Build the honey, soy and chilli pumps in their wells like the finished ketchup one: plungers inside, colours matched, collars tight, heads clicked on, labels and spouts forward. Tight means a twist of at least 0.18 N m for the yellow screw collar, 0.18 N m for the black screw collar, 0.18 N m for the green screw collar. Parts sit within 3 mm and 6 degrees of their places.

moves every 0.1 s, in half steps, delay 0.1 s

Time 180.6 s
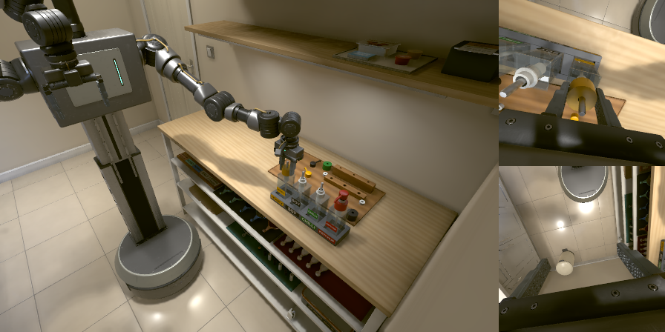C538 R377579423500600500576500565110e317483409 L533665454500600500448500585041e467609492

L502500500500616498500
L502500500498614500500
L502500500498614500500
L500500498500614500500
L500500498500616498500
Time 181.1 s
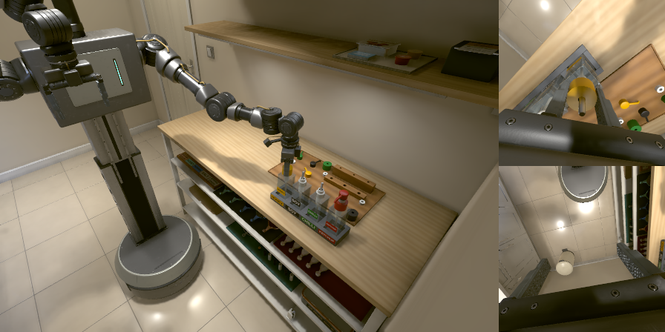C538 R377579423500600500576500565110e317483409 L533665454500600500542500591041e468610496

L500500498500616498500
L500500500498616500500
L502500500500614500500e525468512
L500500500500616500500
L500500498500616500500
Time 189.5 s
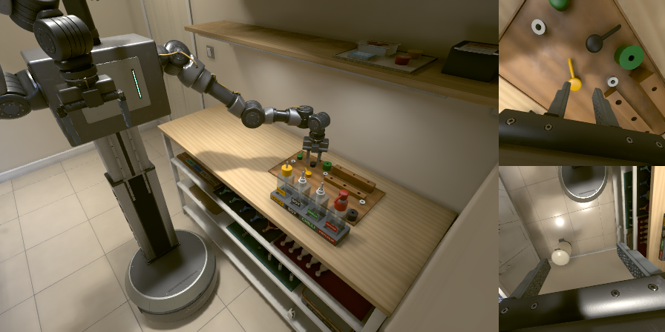C538 R409579386500600500576500565110e349483372 L573685491500600500597500475037e502625503

B570500501
B567500501
B564500500
B559500500
B554500500
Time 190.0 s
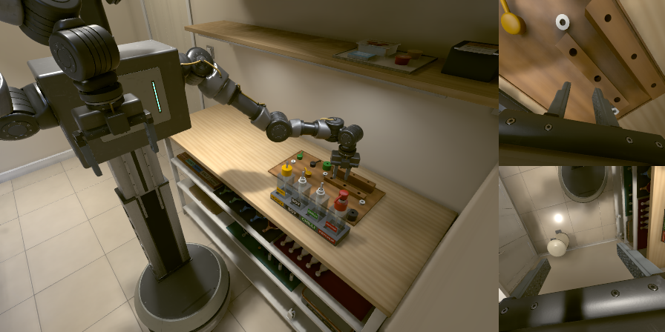C538 R433579357500600500576500565110e373483344 L597686463500600500597500475037e526625475

B547500500
B539500500
B531500500
B523500500
B514500500
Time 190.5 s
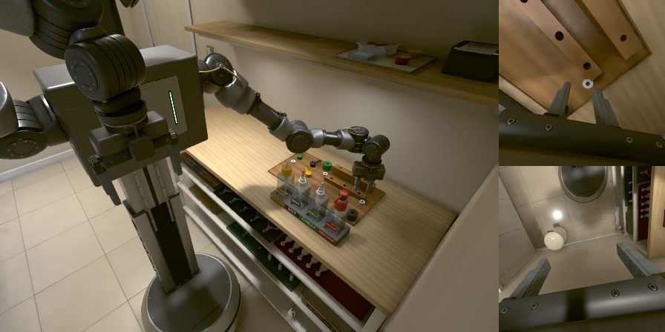C538 R449579339500600500576500565110e388483326 L613686445500600500597501475037e541625457

hold
hold
hold
hold
hold
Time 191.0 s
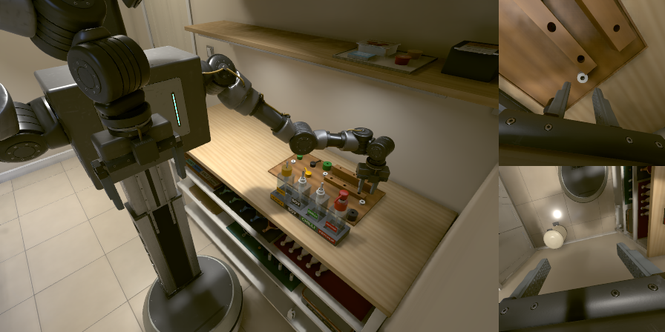C538 R451579337500600500576500565110e391483324 L615685443500600500597500475037e544625455

hold
L502524496
L502546496
L502562498
L504564498
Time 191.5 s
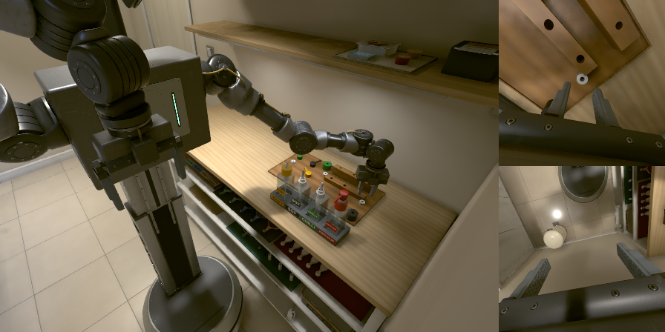C538 R451579337500600500576500565110e391483324 L615690442500600500597501475037e544624456

L504552498
L502536498
L500518498
hold
hold
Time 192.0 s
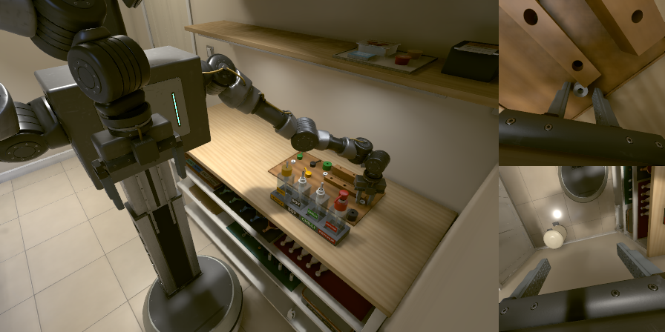C538 R451579337500600500576500565110e391483324 L616701442499600500597501475037e546622456

hold
hold
L500500500500500500479
hold
hold
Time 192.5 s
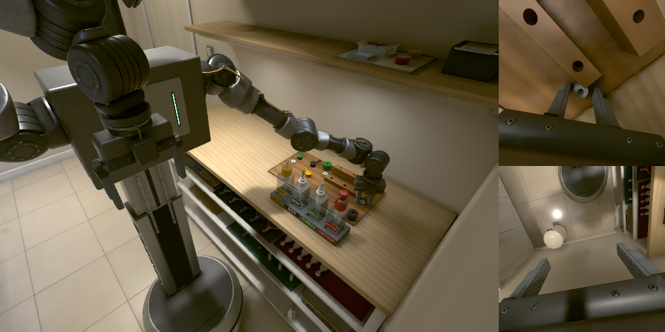C538 R451579337500600500576500565110e391483324 L616701442500600500597500475027e546622456

hold
hold
hold
L500488498
L500468494496500500500
L498452478492502497500
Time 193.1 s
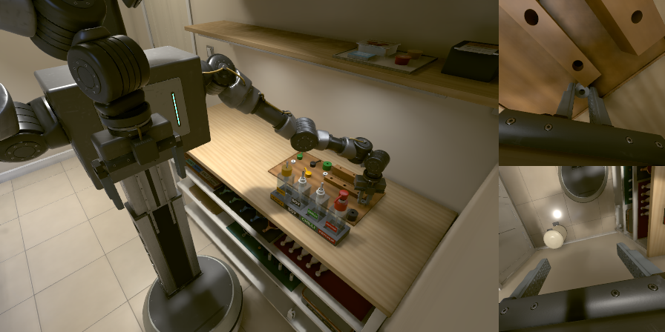C538 R451579337500600500576500565110e391483324 L616700442500600500597500475022e546622456

L494446451486502495500
L490450425484504497500
L487452403486508497500
L490454391490512499500
L493458387494516500500
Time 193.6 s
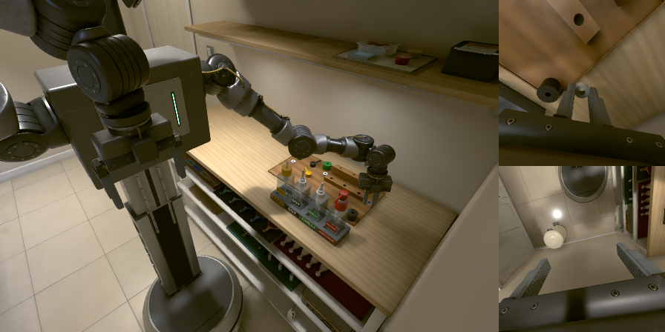C538 R451579337500600500576500565110e391483324 L614686423503599489595494470022e542626447

L494456389498518500500
L496454393502522500500
L498450400504522502500
L499448410504524502500
L497460434504518502500
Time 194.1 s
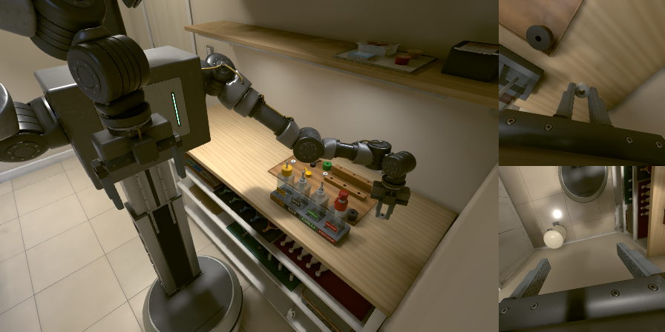C538 R451579337500600500576500565110e391483324 L613675398500599490589496454022e547617432

L499478466
hold
hold
hold
hold
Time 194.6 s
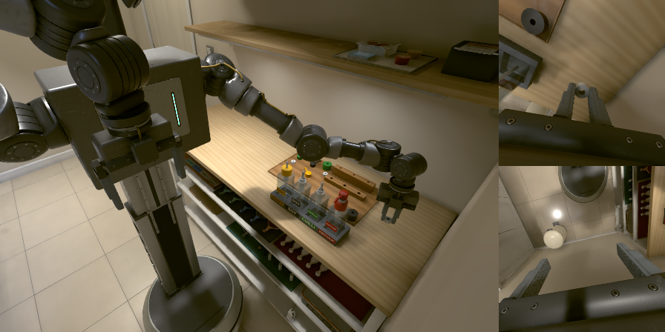C538 R451579337500600500576500565110e391483324 L613672394499600491587496451022e548614430

hold
B495500500
B487500500
B478500500
B469500500
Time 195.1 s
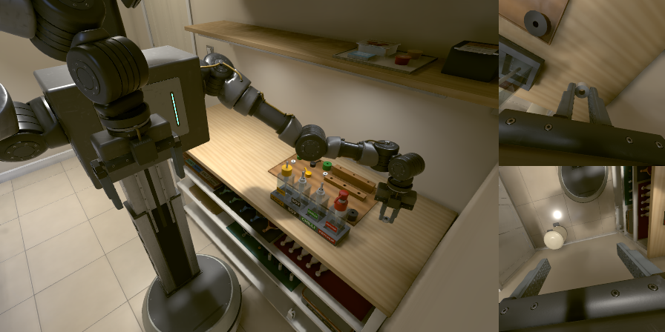C538 R450579338500600501576500565110e389483325 L611673396499600491587497451022e546614431

B461500500
B453500500
B447500501
B440500501
L498498502500502500500 B437500500
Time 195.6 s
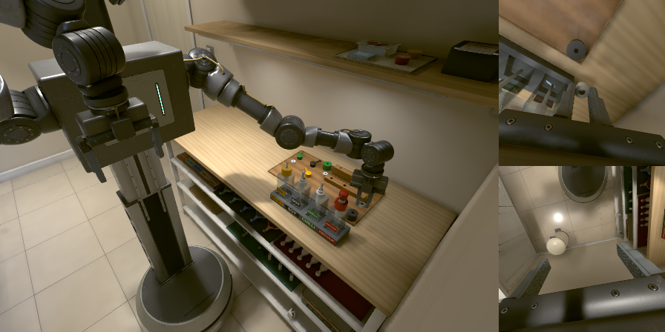C538 R433579357500600500576500566110e375483342 L595672415499600491587497451022e532614448

B432500500
B430500500
B429500501
B430500501
B431500501
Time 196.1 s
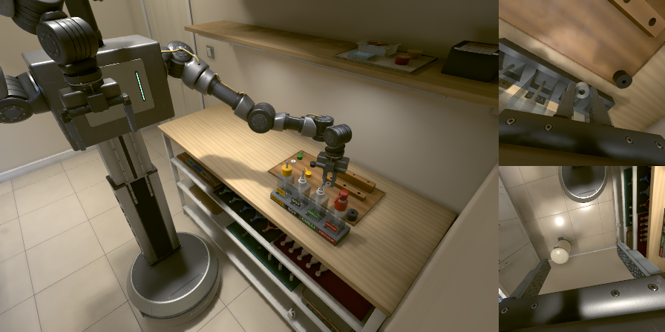C538 R409579386500600500575500566110e351483369 L571672443499600491587496450022e508614476

B433500500
B438500500
B443500500
B448500500
B454500500
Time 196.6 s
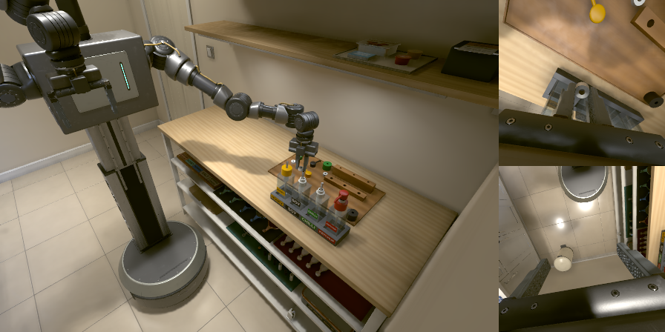C538 R387579412500600500575500566110e329483395 L549672469499600491587496450022e486614502

B462500500
B471500500
B481500500
B490500500
hold
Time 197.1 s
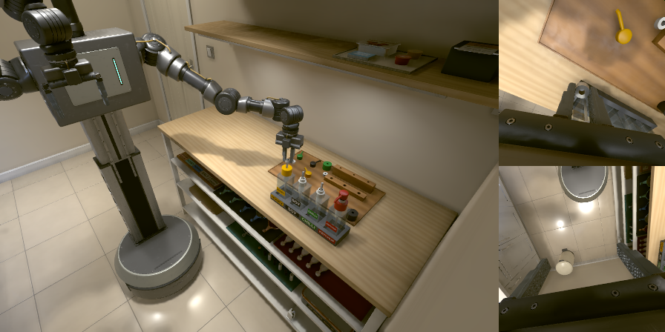C538 R376578424500600500575500566110e317483409 L538672481499600491587496450022e474614516

hold
hold
hold
hold
L491476481502510500500
